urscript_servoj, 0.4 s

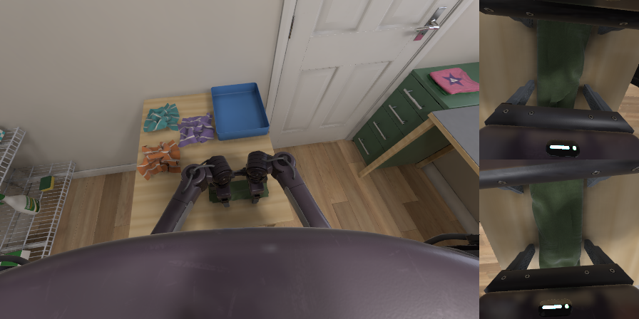R joints 3 2 -17 86 -63 -85 -17, 393 -64 775, 0 3 -100, 99 12 0, 100. L joints -1 1 -22 90 -43 -86 -18, 383 44 775, 0 -3 -100, -99 -11 0, 98. Torso joints 816. Base. Camera 120 -3 1509, 49 -2 -87, -4 -100 0
servoj([0.0572, 0.0273, -0.3024, 1.4942, -1.0937, -1.4897, -0.2937]) # right
rq_move(22) # right
servoj([-0.0137, 0.0241, -0.3841, 1.5635, -0.7560, -1.5087, -0.3187]) # left
rq_move(27) # left
set_torso([0.816])
set_base([0.000, 0.000, 0.0000])

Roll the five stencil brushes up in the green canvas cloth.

servoj([0.0602, 0.0342, -0.3109, 1.4883, -1.0863, -1.4794, -0.2921]) # right
rq_move(29) # right
servoj([-0.0116, 0.0279, -0.3894, 1.5571, -0.7527, -1.5012, -0.3169]) # left
rq_move(34) # left
set_base([0.000, 0.000, -0.0001])
